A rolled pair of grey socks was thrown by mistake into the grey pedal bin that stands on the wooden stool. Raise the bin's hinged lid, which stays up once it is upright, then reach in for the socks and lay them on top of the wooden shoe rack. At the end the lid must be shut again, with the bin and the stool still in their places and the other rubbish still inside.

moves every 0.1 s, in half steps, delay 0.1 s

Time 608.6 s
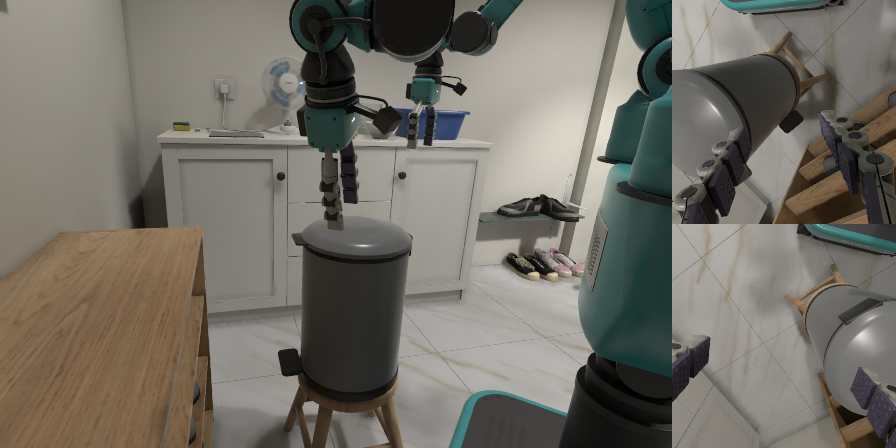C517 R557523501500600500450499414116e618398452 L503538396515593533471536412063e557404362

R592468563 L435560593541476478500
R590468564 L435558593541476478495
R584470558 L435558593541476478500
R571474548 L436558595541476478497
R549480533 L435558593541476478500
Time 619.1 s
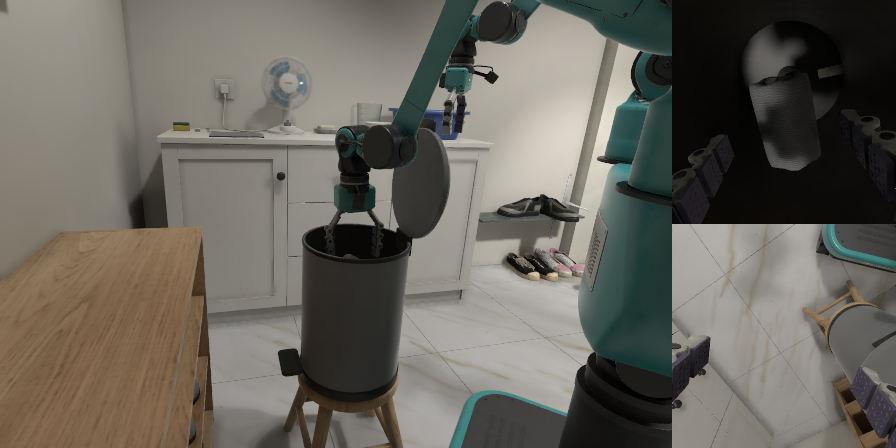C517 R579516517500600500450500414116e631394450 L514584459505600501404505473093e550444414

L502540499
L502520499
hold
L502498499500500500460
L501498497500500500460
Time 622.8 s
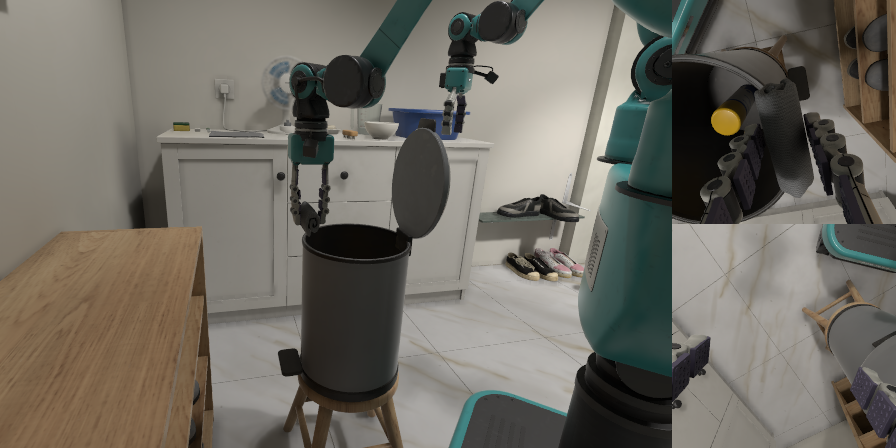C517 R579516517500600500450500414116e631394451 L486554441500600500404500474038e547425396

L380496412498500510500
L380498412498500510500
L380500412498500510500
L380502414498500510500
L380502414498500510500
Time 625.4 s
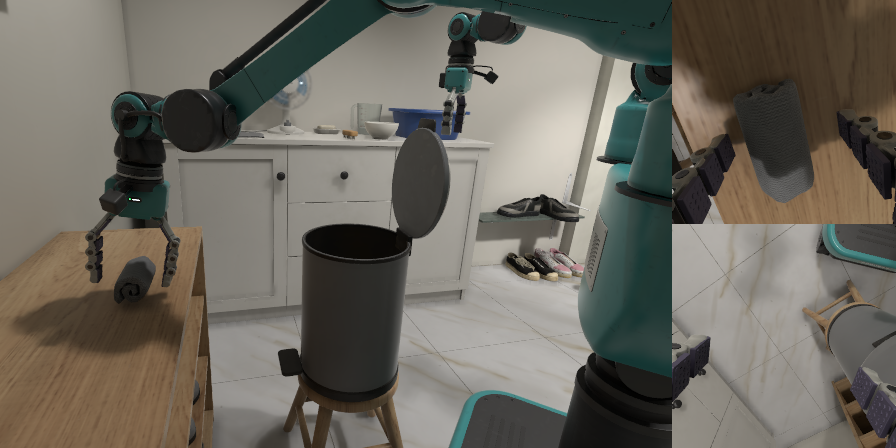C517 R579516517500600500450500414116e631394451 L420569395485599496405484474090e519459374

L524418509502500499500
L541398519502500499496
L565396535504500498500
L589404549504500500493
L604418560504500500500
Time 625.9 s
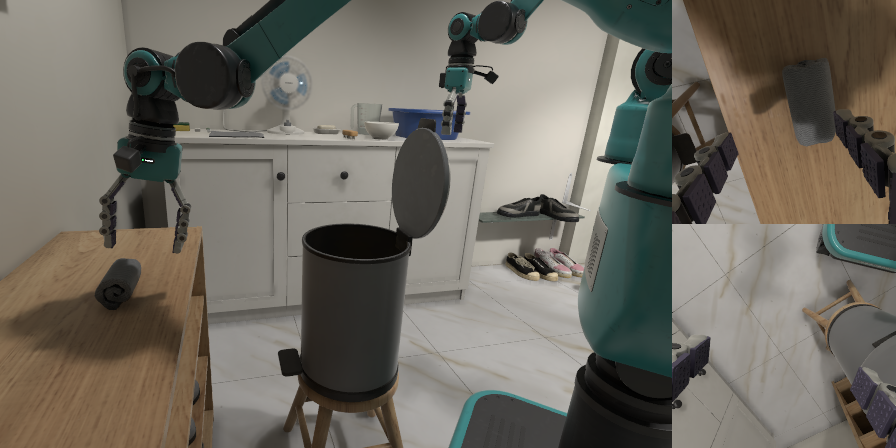C517 R579516517500600500450500414116e631394451 L426554399485599497405485474084e524446375

L613428565506500499497
L616432568
L618434567506500498497
L619434569506502498500
L619436569507502497496
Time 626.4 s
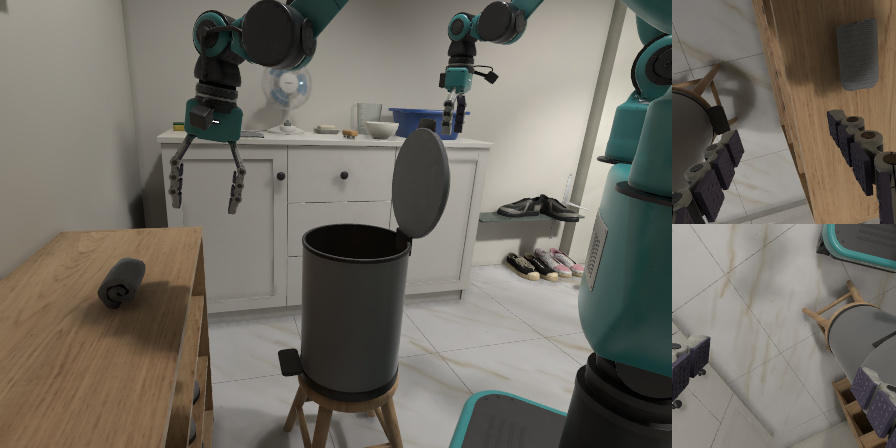C517 R579516517500600500450500414116e631394451 L448540411485599500405485474077e538425378

L617436570
L616436568507500497497
L616434568
L618434567507502497497
L618434567
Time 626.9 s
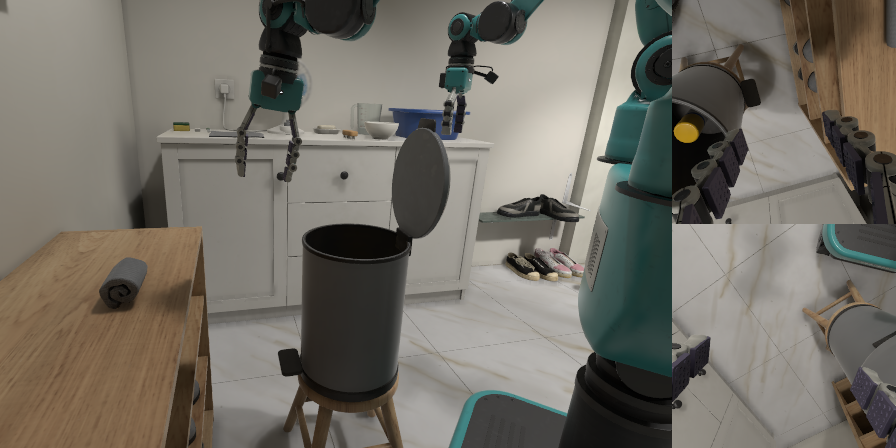C517 R579516517500600500450500414116e631394451 L474526426486599505404487474066e557408379

L618436567507502497497
L616436568
L616436568507500497497
L616436568
L618436567507502497496
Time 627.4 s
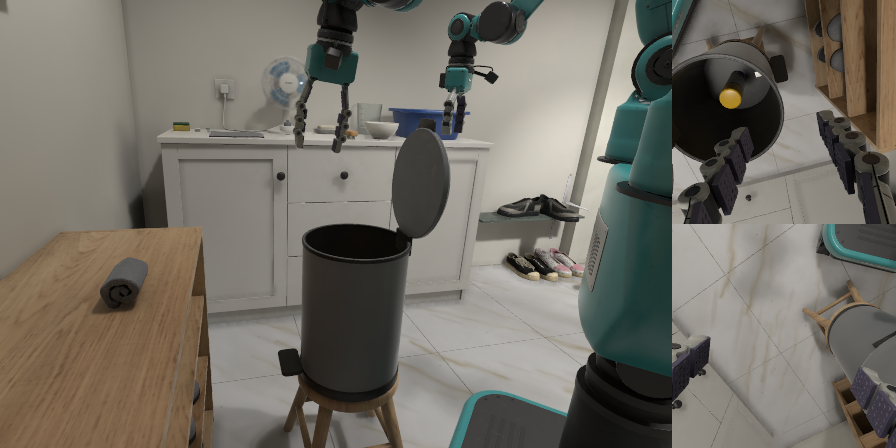C517 R579516517500600500450500414116e631394451 L497514440487599509404490474060e573399377

L618436567
L618436567507502497497
L618436567
L618438567507500497497
L621442563
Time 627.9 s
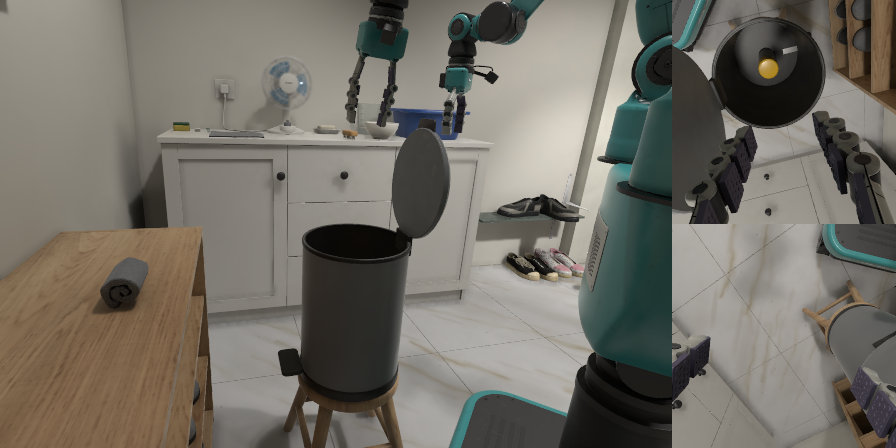C517 R579516517500600500450500414116e631394451 L518503452488599512404491474050e584394373

L624450560506500499497
L628460554506502499500
L625470549
L610480538
L585488526
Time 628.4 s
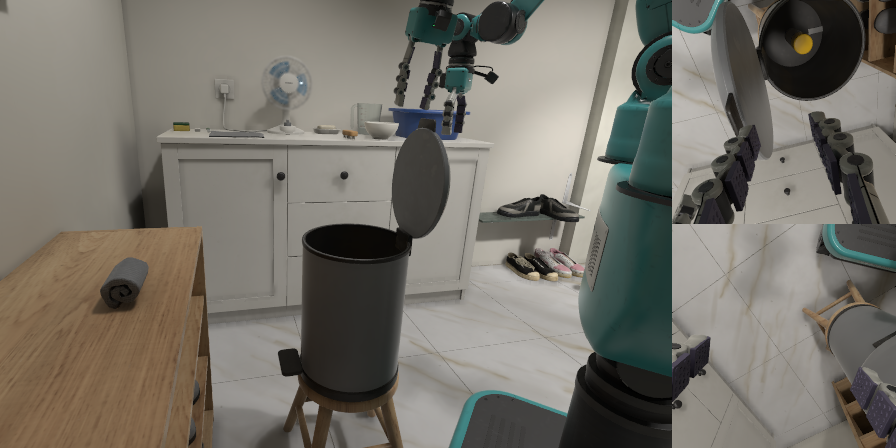C517 R579516517500600500450500414116e631394451 L543495463488598515404492475047e594392368

L554494514501500497500
hold
hold
hold
hold
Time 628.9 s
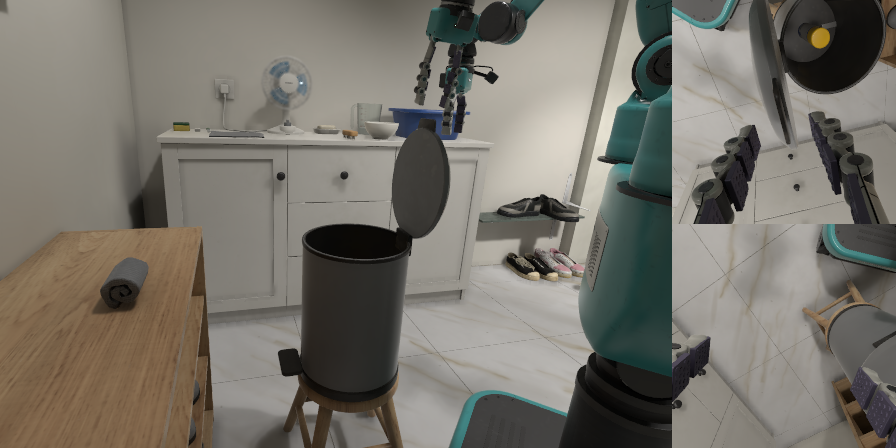C517 R579516517500600500450500414116e631394451 L552494466489598515404493474047e597391367

L500516500500500500489
L496536502500500500479
L495552504
L491552504502500499479
L477536497508500492500
L457518486515500485500
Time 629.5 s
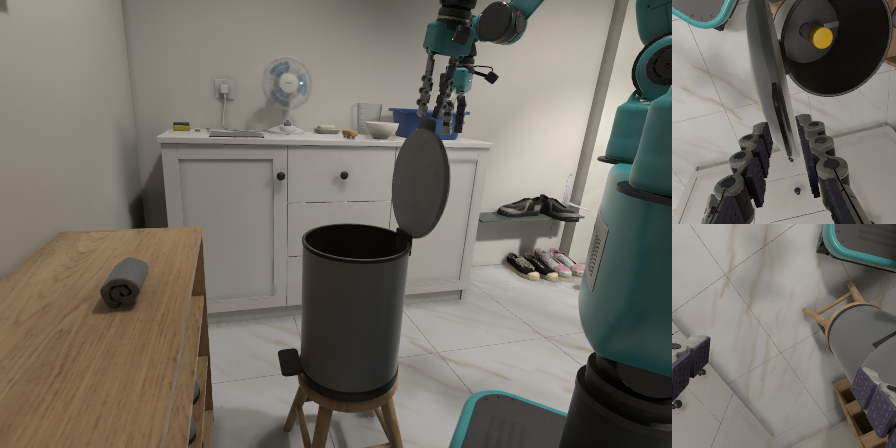C517 R579516517500600500450500414116e631394451 L551501467489598515404493474025e595392371

L433506476523498477500
L413502470530498470500
L403506466533496466500
L398510465535496465500
L400518465535494465500
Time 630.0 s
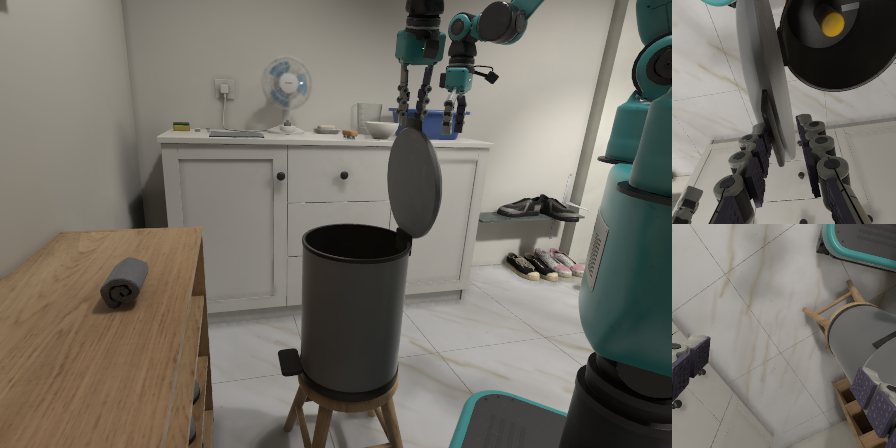C517 R579516517500600500450500414116e631394451 L538504463505595530404513474025e589393372

L400524465535494465500
L403530466535492465500
L403536466534488463500
L408542468529480466500
L412548468523474466500
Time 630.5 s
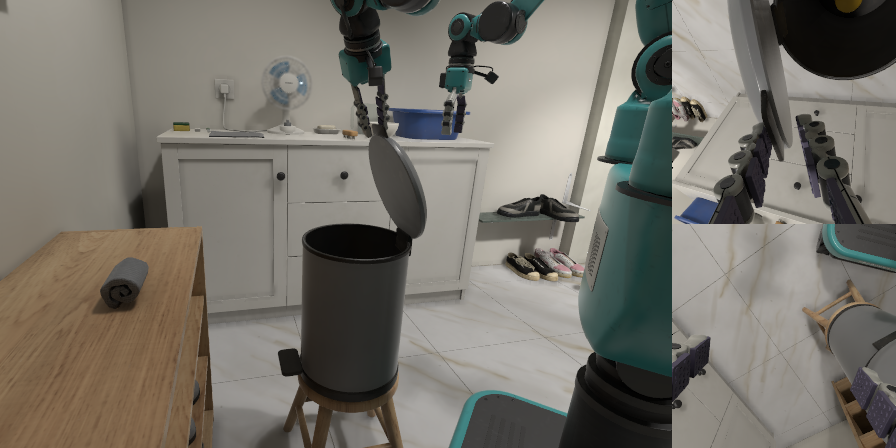C517 R579516517500600500450500414116e631394451 L518510458525582552412542476025e570400376

L420552471517468469500
L427554472513464468503
L432556475508462468500
L438558477505462467506
L441562480505462465500
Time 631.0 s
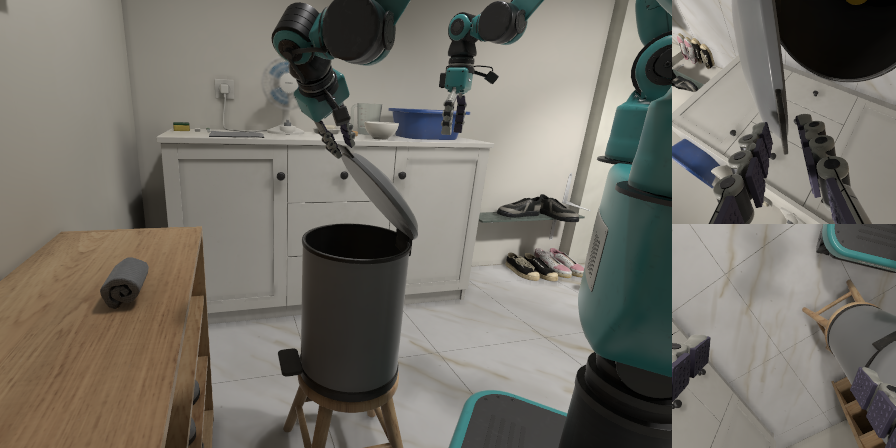C517 R579516517500600500450500414116e631394451 L502520452529568567431564466025e551411377

L444564481503462466503
L448568481502462464500
L451574482500464465503
L454582483500464465500
L456590484500464465500
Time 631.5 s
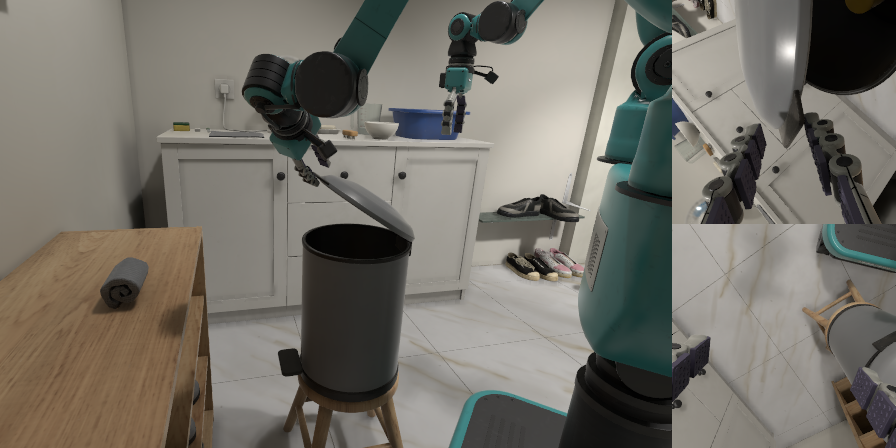C517 R579516517500600500450500414116e631394451 L491534449526559576459578453037e537425377

L459596485499464463500
L463602485498466464500
L471604488496468465500
L476600491495470467500
L486584493494476472500
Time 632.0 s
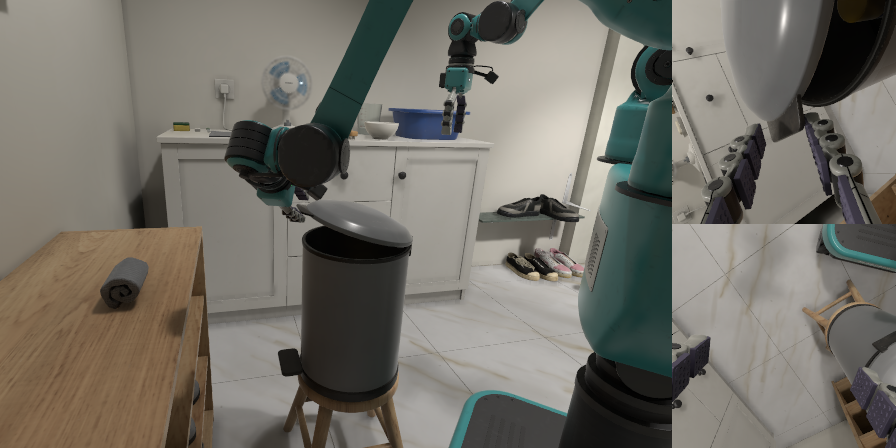C517 R579516517500600500450500414116e631394451 L482553446521554582491584447037e525444377

L491564495493482479500
L497542497494490487500
L497526499496494491500
L500514500498496494500
L500510500498496496500
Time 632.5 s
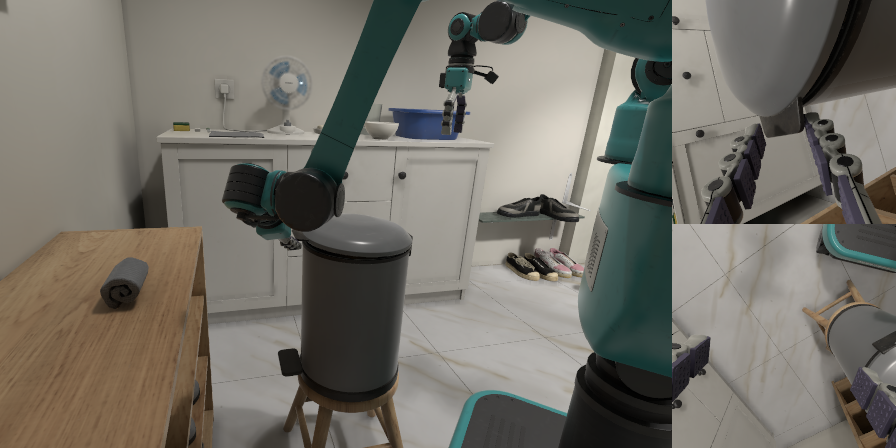C517 R579516517500600500450500414116e631394451 L480567445519554582511582444037e521457377

L500506500
L500506500498498496500
L502506499
L502506499498498496500
L502504499
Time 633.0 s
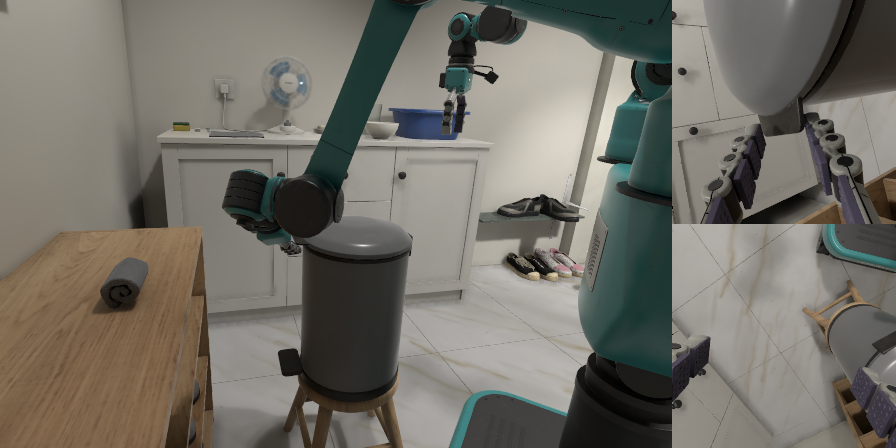C517 R579516517500600500450500414116e631394451 L480569445519554582514581443037e521458377

hold
hold
hold
L496484480500500500503
L489470459500500500514
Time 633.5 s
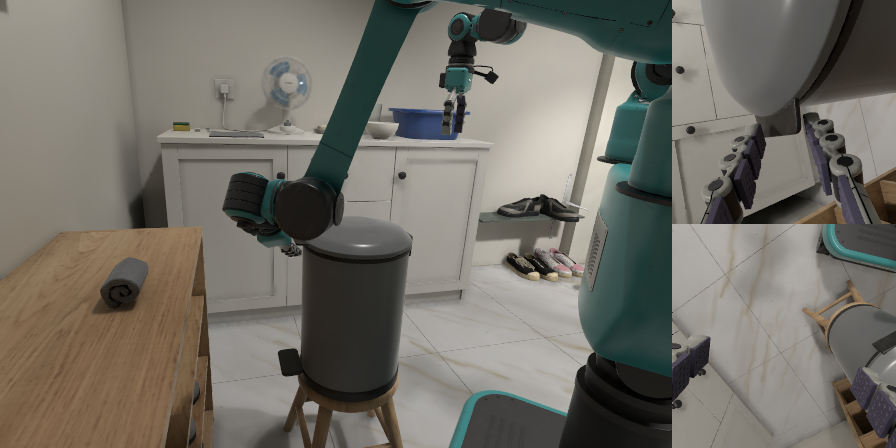C517 R579516517500600500450500414116e631394451 L480570445519554582515581443037e521459377

L483450435
L481434425500500500540
L484412426500500500540
L489398433500500500540
L494402446500500500530
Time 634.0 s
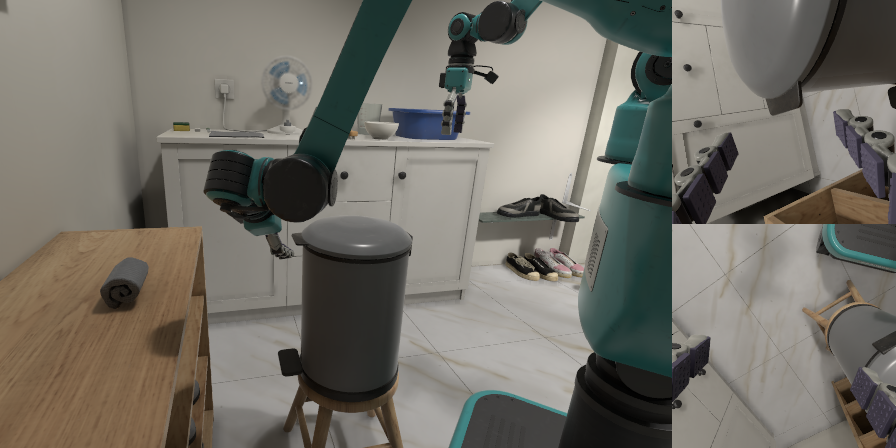C517 R579516517500600500450500414116e631394451 L477559433519555582515581443099e521450370

L497418462
L499448477
L500472489
hold
hold
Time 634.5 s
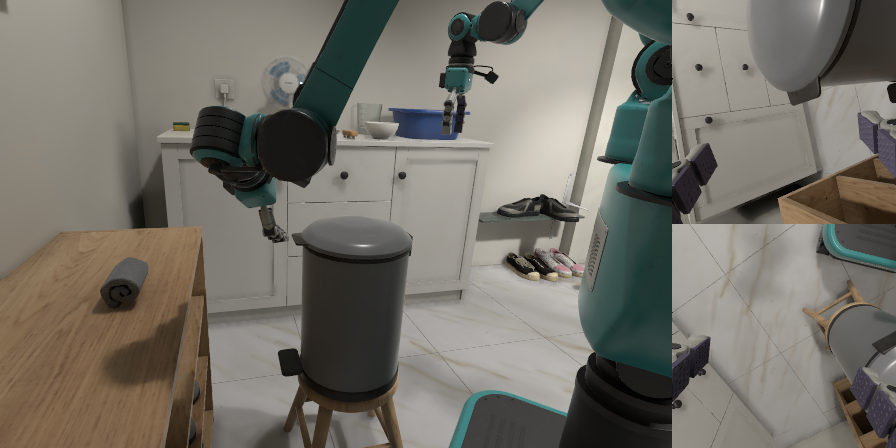C517 R579516517500600500450500414116e631394451 L476547427519555582515581443116e525438365

hold
hold
hold
hold
L501496502
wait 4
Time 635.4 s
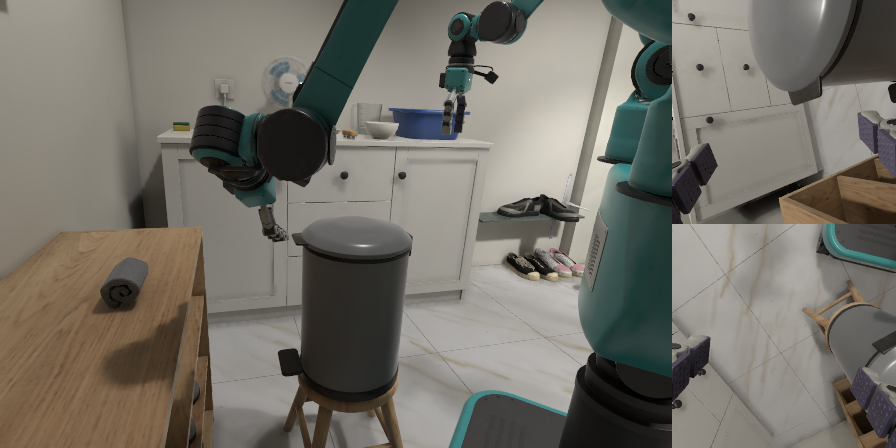C517 R579516517500600500450500414116e631394451 L476546427519554582515581443116e525438365

hold
hold
hold
hold
hold
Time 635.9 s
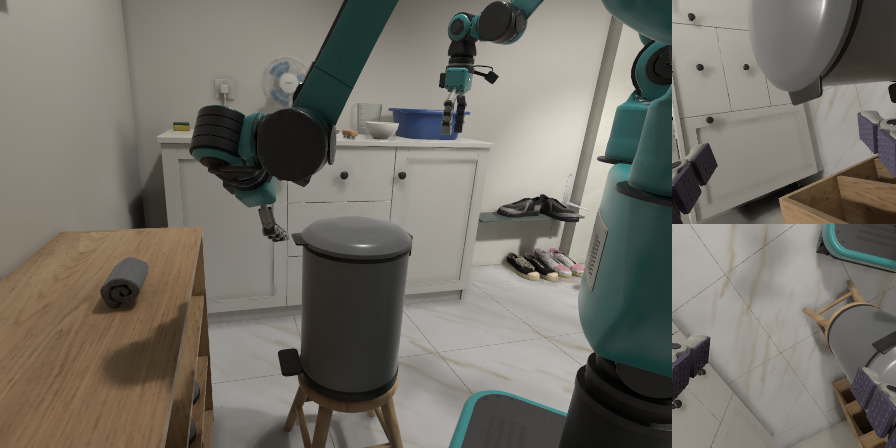C517 R579516517500600500450500414116e631394451 L476546427519554582515581443116e525438365

hold
hold
hold
hold
hold
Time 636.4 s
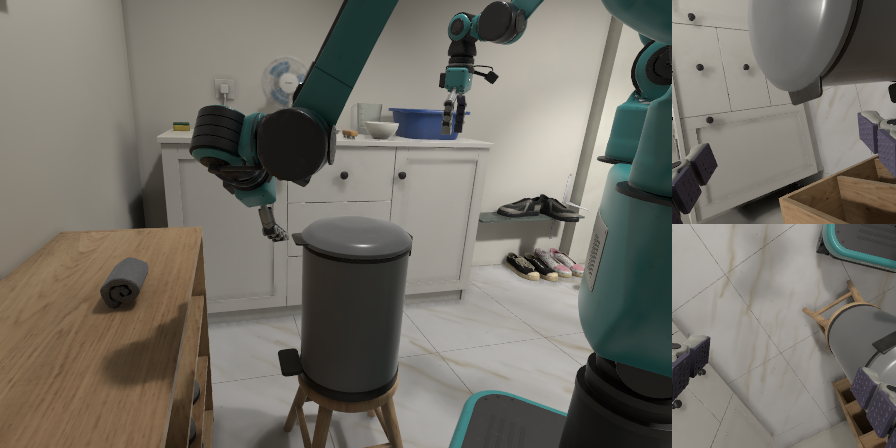C517 R579516517500600500450500414116e631394451 L476546427519554582515581443116e525438365

done
